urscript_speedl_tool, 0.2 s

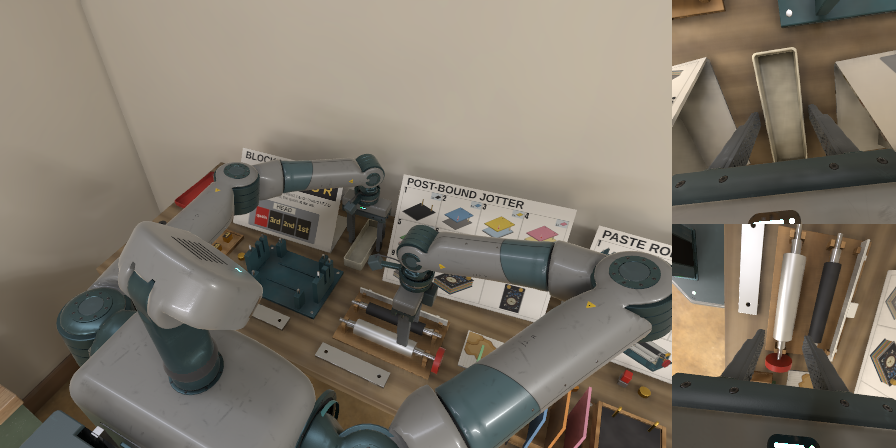R 145 877 588, 0 100 0, 46 0 89, 60. L 68 968 952, 0 100 0, -90 0 44, 76. Base. Camera 992, -1 68 73, 100 2 0

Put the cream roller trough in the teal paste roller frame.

speedl(in_tool([0.000, 0.000, 0.000, 0.00, 0.00, 0.00]), a=5) # right
rq_move(136) # right
speedl(in_tool([0.000, 0.002, 0.001, 0.00, 0.00, 0.00]), a=5) # left
rq_move(103) # left
set_base([0.000, 0.000, 0.00])
